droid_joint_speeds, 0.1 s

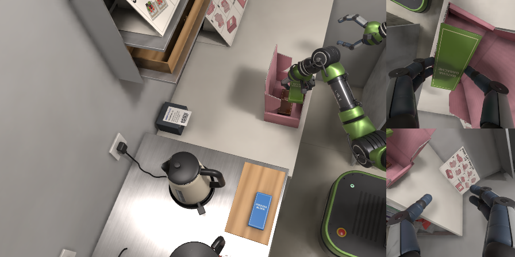R joints 54 -5 137 43 -113 -5, 449 -445 266, 95 -12 -30, 19 -52 83, 72, tips 0 -45 146, 12 44 147, -12 44 147. L joints -47 36 79 -34 -90 -118, 555 -202 172, 5 -12 -99, 94 35 0, 54, tips 0 33 144, 12 -36 146, -12 -39 147. Torso joints 624. Base. Camera 471 605 1386, 30 -36 -88, -91 -38 -16

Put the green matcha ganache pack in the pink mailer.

[0.00, 0.00, 0.00, 0.00, 0.00, 0.00, 0.43, 0.000, 0.000, 0.000, 0.000, 0.000, 0.000, 0.000, 0.000, 0.000, 0.04, 0.08, -0.90, -0.07, 0.71, 0.44, 0.69, 0.000, 0.000, 0.000, 0.000, 0.000, 0.000, 0.000, 0.000, 0.000, 0.000, 0.000, 0.000, 0.00]
